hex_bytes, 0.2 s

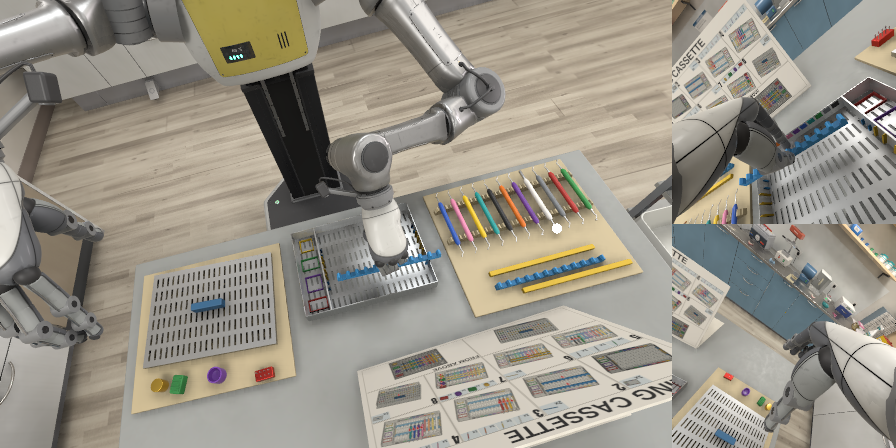R -329 327 135, 0 100 0, 21 0 -98, 104, tips 9 -10 133, 25 112 135, 7 113 135, -11 113 131. L 3 653 266, 6 100 -2, -24 3 97, 0, tips 17 -40 134, 18 -61 135, 7 -49 68, -11 -47 60. Base. Camera 721, -13 87 48, 99 15 0

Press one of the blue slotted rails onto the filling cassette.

7FB8008018008008000008008008008008008008008008008008008009038287F4800800800FFF800800800800800800800800800800800800800800800
